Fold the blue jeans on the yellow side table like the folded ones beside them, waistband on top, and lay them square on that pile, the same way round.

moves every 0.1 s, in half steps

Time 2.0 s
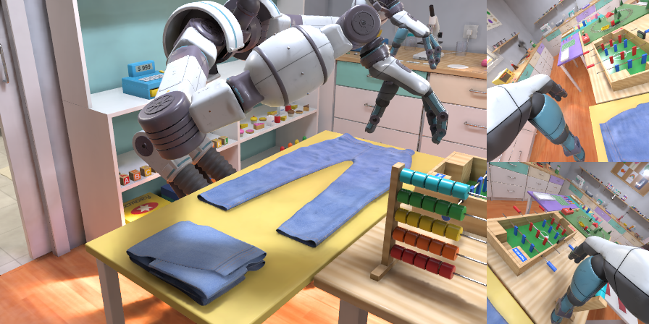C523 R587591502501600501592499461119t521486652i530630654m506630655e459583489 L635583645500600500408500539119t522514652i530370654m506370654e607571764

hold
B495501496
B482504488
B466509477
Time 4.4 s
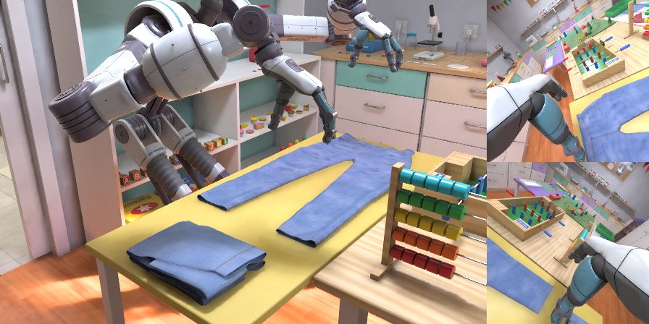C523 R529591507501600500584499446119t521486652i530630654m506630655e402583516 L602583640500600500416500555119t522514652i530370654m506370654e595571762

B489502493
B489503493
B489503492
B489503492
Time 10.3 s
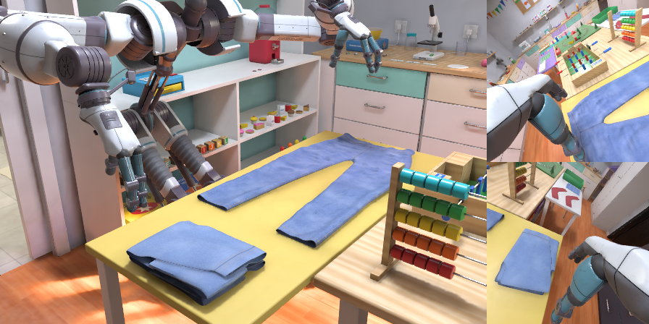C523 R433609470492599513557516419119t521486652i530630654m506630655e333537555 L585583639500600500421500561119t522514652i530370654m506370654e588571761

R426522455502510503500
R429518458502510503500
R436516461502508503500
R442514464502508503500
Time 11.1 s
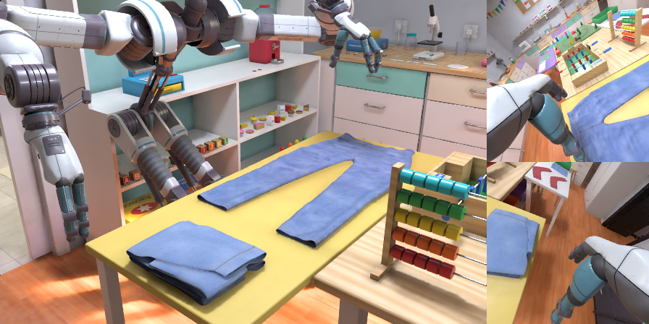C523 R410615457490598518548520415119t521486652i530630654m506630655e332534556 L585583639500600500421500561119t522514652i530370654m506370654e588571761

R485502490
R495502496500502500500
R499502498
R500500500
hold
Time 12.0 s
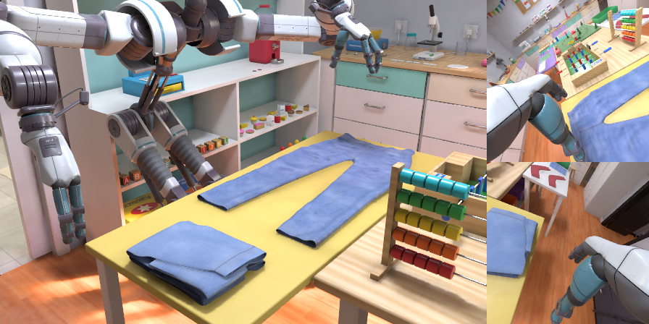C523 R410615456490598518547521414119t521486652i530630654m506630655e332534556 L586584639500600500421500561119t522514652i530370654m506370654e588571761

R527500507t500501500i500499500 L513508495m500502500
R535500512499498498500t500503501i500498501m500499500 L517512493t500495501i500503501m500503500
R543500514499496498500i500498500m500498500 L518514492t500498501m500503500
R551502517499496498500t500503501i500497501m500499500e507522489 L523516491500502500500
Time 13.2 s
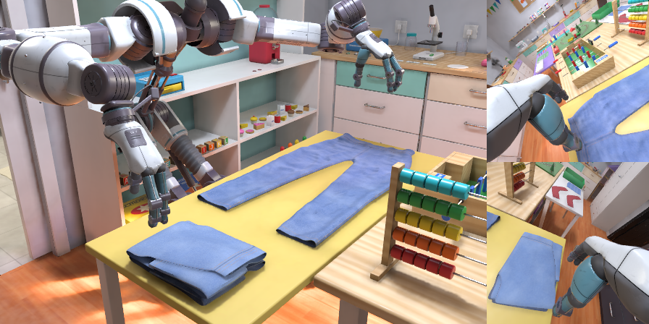C523 R449617469492599512557514419104t522496654i530619655m506621654e340551547 L603598631500600500422499563101t522500654i530380655m506378654e588578759

R591508530496492498500t500503500i500496500m500495500 L537538483500502500500t500501499i500501499m500505500e500510496
R593508529496492498500t500503500i500496500m500495500 L537540483t500497500i500504500m500505500
R596510530496492498500t500504499m500495500 L537540483t500496500i500505500m500505500
R596512530496492498500i500496500m500495500 L534544483t500496500i500505500m500505500
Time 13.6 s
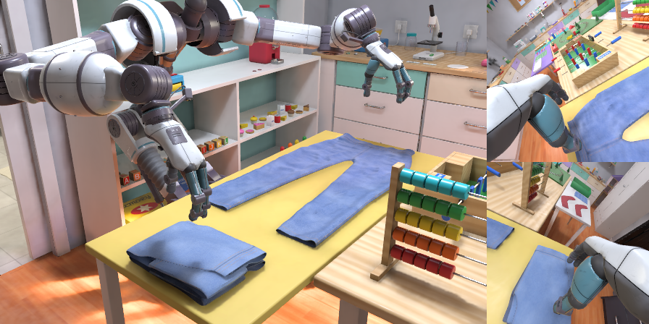C523 R468618475493599509562511422093t522501653i530615655m506615654e350568541 L611607628499600501423499564093t521498653i530385655m506384654e588581757

R596512530496492498500t500504500i500496500m500495500 L534544483499502498500t500496500i500505500m500505500
R594512531496492498500t500505500m500495500e566560478 L535544484t500496500i500505500m500505500
R595514533495492496500t500506500i500496500m500495500 L533544485t500496500i500505500m500505500
R594512531495492496500i500496500m500495500 L530544485497502499500t500496500i500505500m500505500
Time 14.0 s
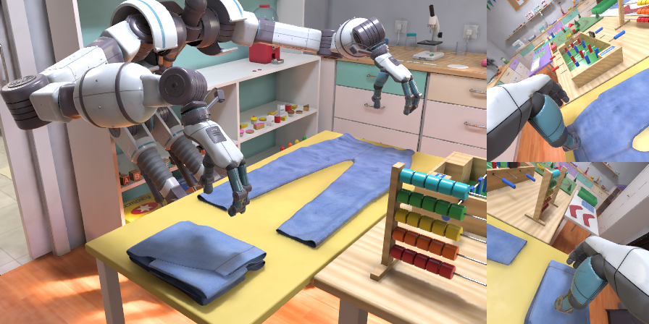C523 R488621482495600505567507426082t522507653i530610655m506609654e364581536 L618616624500600501423499564082t521493653i530391655m506390654e588584755

R591516530496492498500t500505500i500496500m500495500 L530546485t500496500i500505500m500505500
R588516528496492498500t500505500i500496500m500495500 L530546485t500496500i500505500m500505500
R588520528498494497500t500505500i500496500m500495500 L528544484t500496500i500505500m500505500e500512488
R584524525498494497500t500505500i500496500m500496500 L524542486499502498500t500496500i500504500m500504500
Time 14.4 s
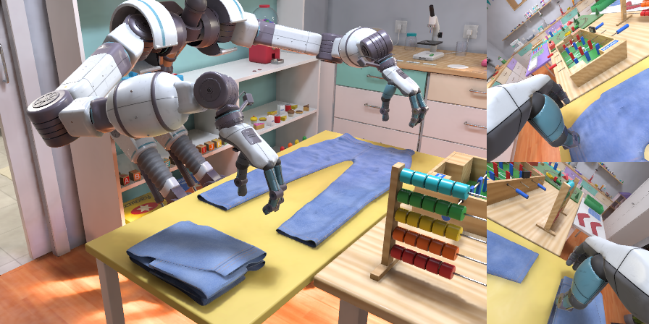C523 R505624487496600504570505429072t522511653i530605655m506603654e379592534 L623624621499600500424499565073t521489653i530396655m506396654e587588752

R580532526t500505500i500496500m500496500 L523540487t500496500i500504500m500504500
R574538524496496498500i500496500 L521540488t500496500
R571540523496496498500t500504500i500495500m500497500 L521542488500500500500i500502500
R568540521498496497500t500503500i500498500 L518538487t501488499i500508499m500504499
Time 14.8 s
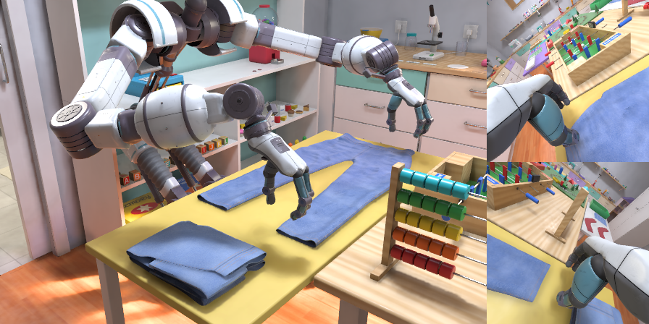C523 R522632492498600502572503431061t522517653i529600655m506599654e393600533 L628634618499600500425499566064t522484653i529400655m506400654e587591750

R562540520498496497500t500510499i500494499m500496499 L516536488t500499500i500503500m500503500
R557540518498496497500t500501500i500498500m500499500 L512534489t500499500m500501500
R550536515499496498500t500503500i500497500m500498500 L510532490t500497500i500503500m500502500
R545532513t500497500i501500500m500500501 L509528492t500499500i501500500m500501500e499504491
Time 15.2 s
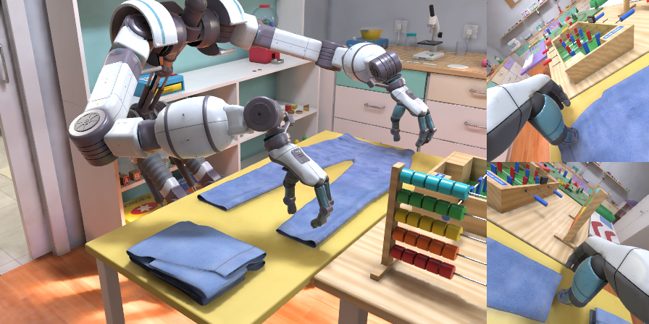C523 R534640495499600501574502433054t522521653i529596655m506597654e402605534 L631641616499600500425499566055t522479653i529405654m506403654e586595747

R539530512497498499500t500499500m500499500 L509522492
R532524512 L508518493i500499500m500501500
R523518508499498498500 L504518495
R516512504 L502512496
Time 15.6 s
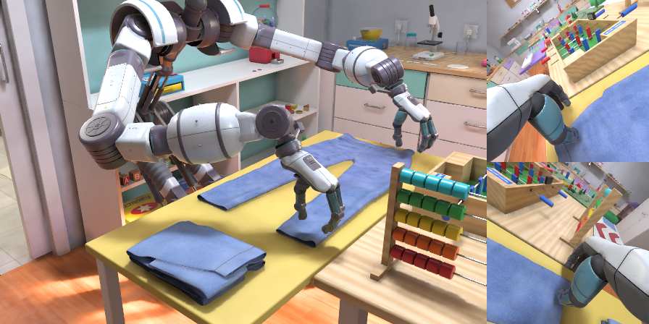C523 R540645497500600500575501434055t522520653i530596654m506596654e408608536 L632645615500600500424500566056t522480653i530404654m506404654e586596746

R511508503499498498500 L501506497
hold
hold
hold
L500502500
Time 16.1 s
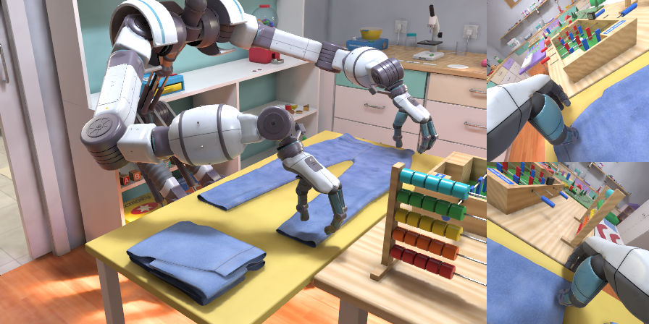C523 R541645498500600500576500434055t522520653i530596654m506596654e409609536 L632645614500600500425500566056t522480653i530404654m506404654e586596745

R500502500
Re500498504 L500502500e497492499
R500502500e501490506 Le496486500
Re500484507 L500500500e495482499
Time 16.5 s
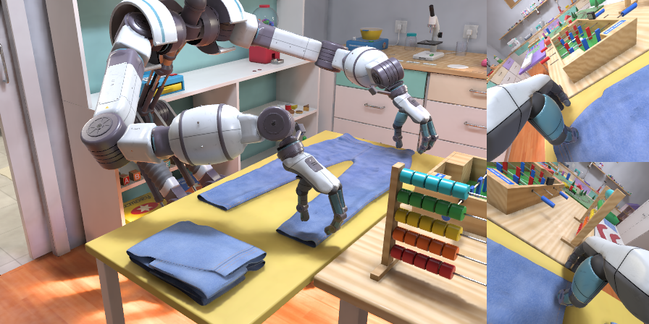C523 R542645498500600500576500435055t522520653i530596654m506596654e409608537 L632645614500600500425500566056t522480653i530404654m506404654e586595745

R498504501e500482507 Le495484499
Re500480507 Le493480500
R500504500e499476510 L500502500e492476498
Re499474510 Le492474498
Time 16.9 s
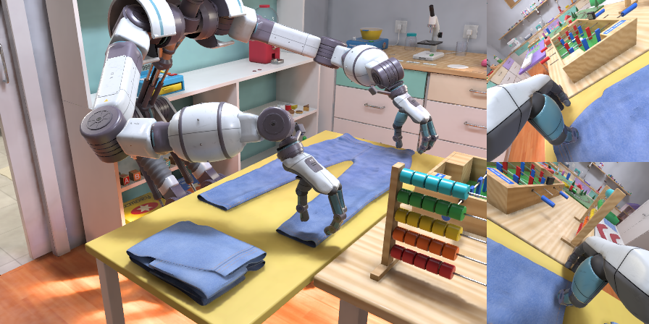C523 R541646498500600500576500435055t522520653i530596654m506596654e409604538 L632646614500600500425500566056t522480653i530404654m506404654e584590745

Re499472510 Le492474498
Re499472510 Le491476496
Re500470512 L500502500e491474496
Re502470511 Le490472494
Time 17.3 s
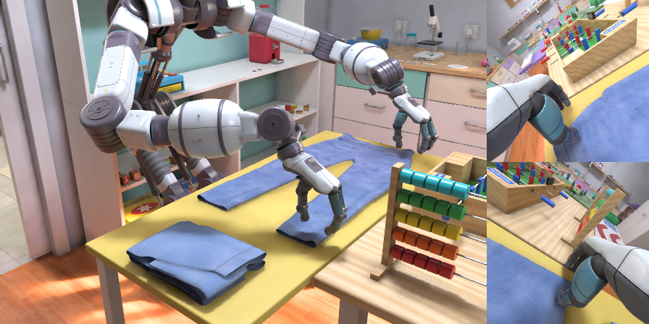C523 R542646498500600500576500434055t522520653i530596654m506596654e409598540 L632646614500600500424500566056t522480653i530404654m506404654e582585744

R498502501e502470511 Le490470494
Re503470512 L500500500e490470494
Re503470512 Le490470494
Re504472511 L500498500e490474494
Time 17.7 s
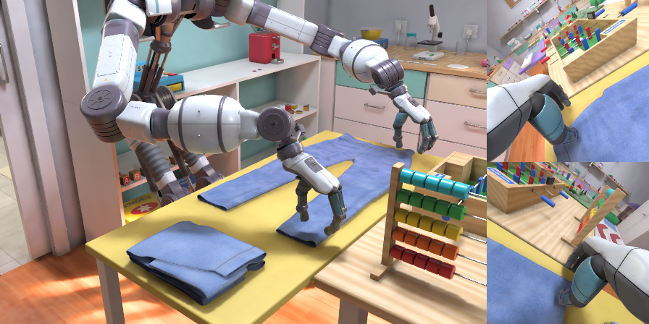C523 R542646498500600500576500435055t522520653i530596654m506596654e409591543 L632646614500600500424500566056t522480653i530404654m506404654e580578743

R498500501e503476510 Le491478496
Re502482508 Le493482495
R500498500 L500498500
R500498500e502490503 Le497490499
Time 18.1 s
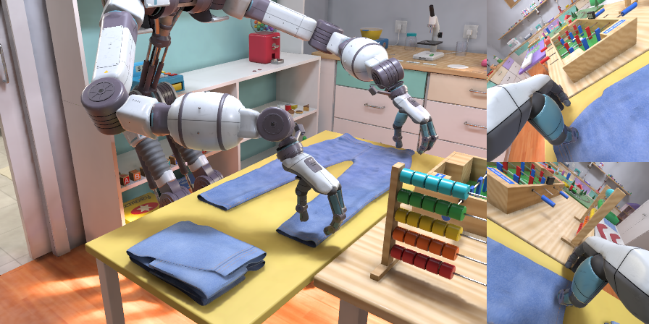C523 R541646498500600500575500434055t522520653i530596654m506596654e410588545 L632646614500600500424500566056t522480653i530404654m506404654e579575742

hold
hold
hold
hold
